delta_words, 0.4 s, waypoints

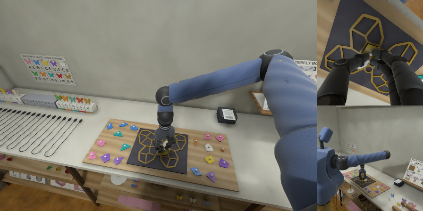R 32 721 507, 1 100 0, -96 1 -29, 3, tips 0 -13 177, 15 13 178, -15 11 178. Head -17 38. Camera 787, 0 62 78, 100 0 0

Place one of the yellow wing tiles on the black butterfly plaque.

R down 9 near 1 tipaway 0 close 2t500502499i500497499m500500500 E500500
